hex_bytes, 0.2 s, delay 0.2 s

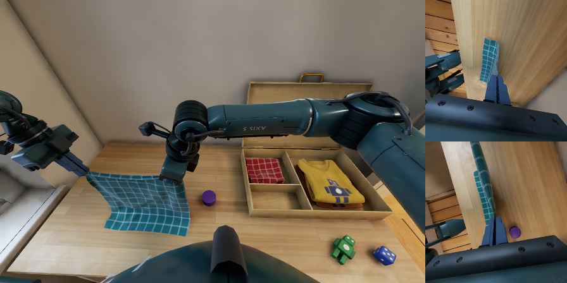R -114 358 253, -36 93 8, 11 -4 99, 2. L -366 356 274, 32 95 -3, 7 1 100, 2. Base. Head 4 42. Camera 1323, 0 67 74, 100 0 0

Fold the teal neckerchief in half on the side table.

7BC8B98C7800800800F4483F8C78BD7F2818808F3C800800800800800
